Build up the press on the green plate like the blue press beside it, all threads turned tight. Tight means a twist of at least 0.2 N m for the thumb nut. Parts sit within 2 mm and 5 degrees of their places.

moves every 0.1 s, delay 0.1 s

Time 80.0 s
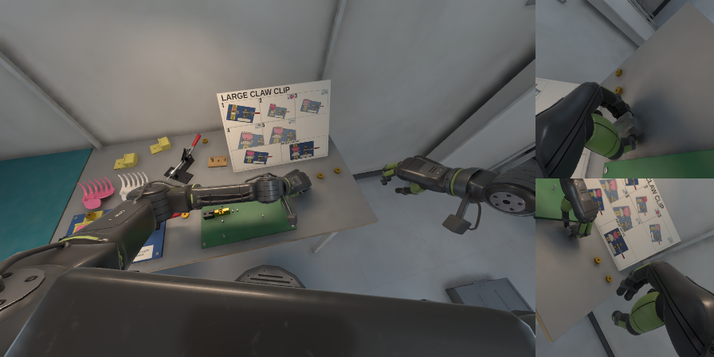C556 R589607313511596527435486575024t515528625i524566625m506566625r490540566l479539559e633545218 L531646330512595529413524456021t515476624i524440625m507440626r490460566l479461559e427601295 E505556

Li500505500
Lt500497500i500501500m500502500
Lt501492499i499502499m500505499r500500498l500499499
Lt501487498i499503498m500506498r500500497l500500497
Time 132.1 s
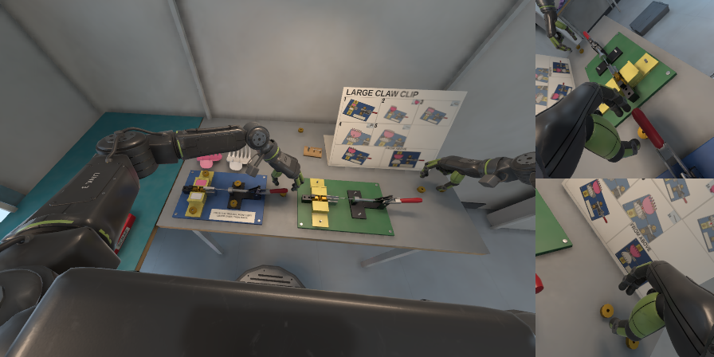C556 R648634334500600500462500593045t515517624i524577625m507577625r490540566l479539559e630567246 L517634329500600500403500524045t515483624i524423625m506423625r490460566l479461559e425573310 E505556

L498499499
L498499499
R498498499
hold
hold
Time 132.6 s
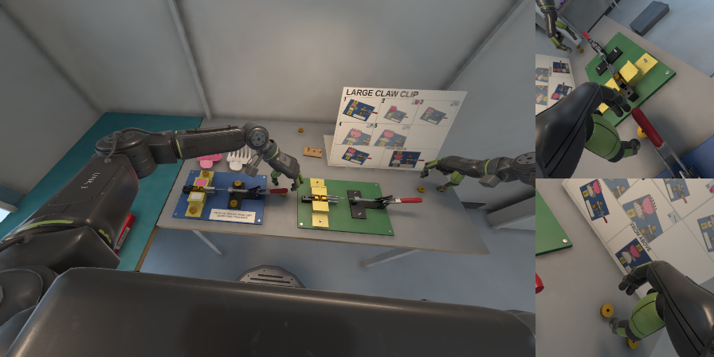C556 R648634334500600500462500593045t515517624i524577625m507577625r490540566l479539559e630567246 L516634329500600500403500524045t515483624i524423625m506423625r490460566l479461559e424573310 E505556

R499503499t500505500i500495500m500495500 L499504499t500495500i500505500m500505500
R499510498 L499510499
R499518499t500505500i500495500m500495500 L500519498t500495500i500505500m500505500e506507499
R499524499t500502500i500499500m500499500 L500524498t500496500i500501500m500501500r500500499
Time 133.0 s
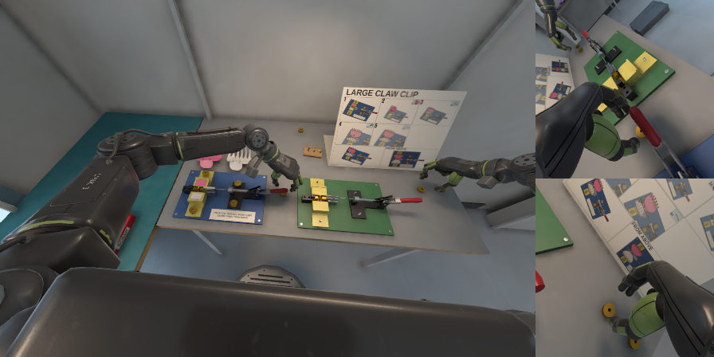C556 R648636334500600500462500593039t515520624i524573625m507573625r490540566l479539559e629568247 L516636329500600500403500524038t515480624i524427625m506427625r490460566l479461559e425574309 E505556

R499524499t501507499i499496499m500497499r500500498l500501499 L500524499500500500500t500499500i500501500m500501500
R499520498t500502500i500498500m500499500r500500499l501500500 L499521499t500496499i500502499m500503499
R499513498t500508498i500495499m500495499r500500498l500500499 L499514499500500500500t500501500i500501500m500501500
R499507499t499498501i500501501m500500501r500500501l500500501 L499508499t500501500
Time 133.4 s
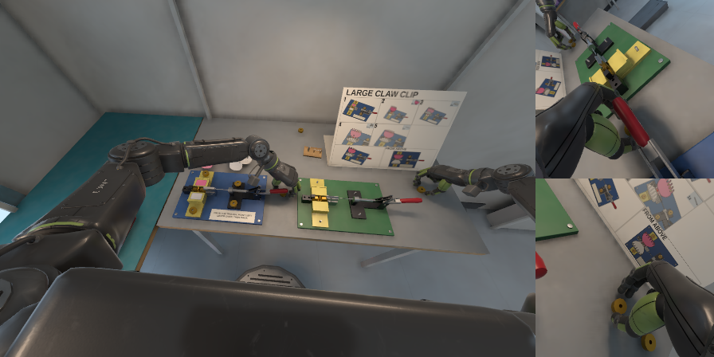C556 R648647333500600500462500593030t516525624i523570625m507570625r490540565l479539559e627573250 L517647329500600500403500524032t515476624i524429625m506429625r490460566l479461559e427579308 E505556

R498503499 L499503499
Rt500496501i500503501
Rt500495501i500503500m500502500 Li500498501
Rt500494501 Lm500499501
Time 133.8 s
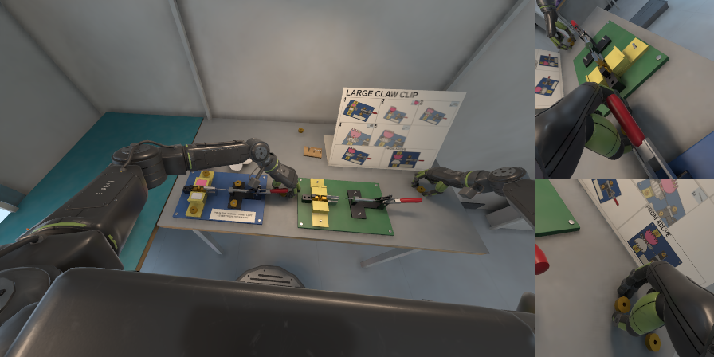C556 R649648334500600501463499593028t515526624i523569625m507569625r490540566l478539560e627575251 L517649329500600500403500524031t515476624i524431625m506430625r490460566l479461559e428580308 E505556

Ri501503500 Lt500502501m500498501
R500499498t501494501 L498500499
R500497498t501494501i500499500 L498498499i500497500
Rt501494500 L499497499i500497500m501498500
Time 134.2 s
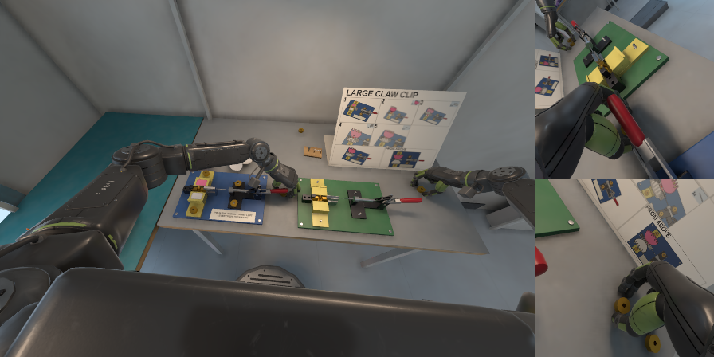C556 R649648334500600500462500593032t515525624i524572625m507571625r490540566l478539560e626574251 L517648329500600500403500524032t515477625i524431626m506430625r490460566l479461559e428580308 E505556

R499497498t500497500 L499498499
Rt499500500 Lt500499500i500501500m500500499
Rt500503500 Lm500501500
Lt500499499
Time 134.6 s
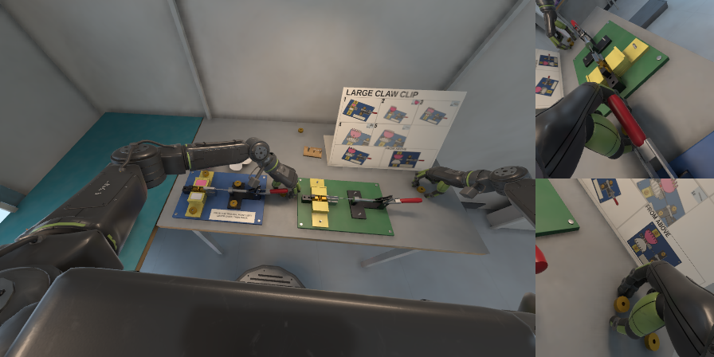C556 R648648333500600500462500593037t515519625i524571625m507571625r490540566l478539560e626574250 L517648329500600500403500524035t515478625i524428626m507428625r490460566l479461559e427580308 E505556

Lm500501500
hold
R498498500
hold
hold
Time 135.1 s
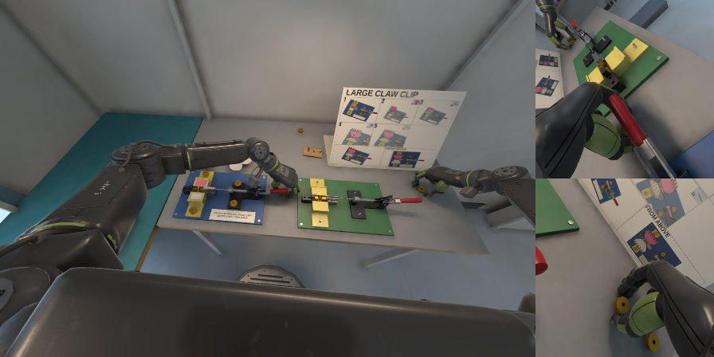C556 R648648334500600500462500593034t515522625i524571625m507571625r490540566l478539560e626574250 L517648329500600500403500524033t515477624i524429625m507429625r490460566l479461559e427580308 E505556

hold
Rt500506500i500495500m500495500 Lt500496500i500505500m500505500
hold
Rt499506500i500495500m500495500 Li500506500m500505500
Rt499505500i500495500m500495500 Lt500497500i500506500m500505500
Rt500505500i500495500m500495500 Lt500497500i500506500m500505500
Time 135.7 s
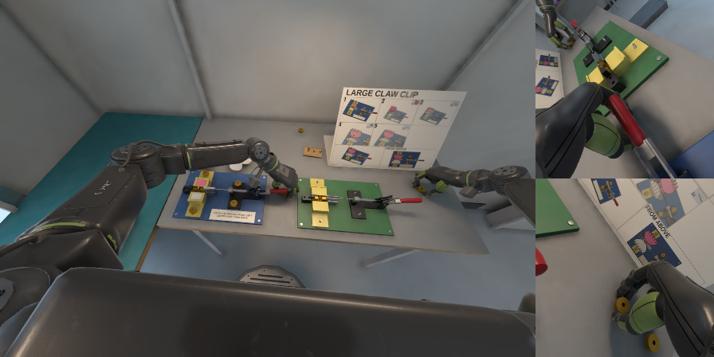C556 R648648334500600500462500593025t516527625i524566625m507567625r490540566l478539560e626574250 L517648329500600500403500524026t515474624i524434626m507433625r490460566l479461559e427580308 E505556

Rt500500499i500495500m499500500 Lt500496500i500506500m500505500
Rt500500499i500495500 Lt500499500i500502500m500501500
R499499499t500506499i500499500m500497499 Lt500495499i499502499m500501499
Rt501511498i499498499m500495499r500500499l501500498 Lt501490497i499504498m499503498r500500497l500500498
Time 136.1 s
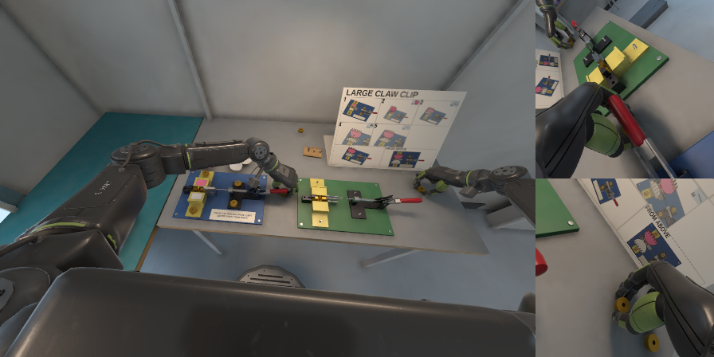C556 R648647334500600500462500593021t515527625i524561626m506565626r490540566l478539560e627574250 L517648329500600500403500524020t515474625i524439626m507438626r490460566l479461559e427580308 E505556

Ri499499499r500500497 Lt501488497i499505498m499505498
R499494499t501510498i499497499l501500497 L499494499i499506498r500500497l501500497
R499487499m500494498r500500497 L499486499t501489497i499507498m500506498r500500497
R494475498500497499500r500500497l501500497 L499471500l501499498
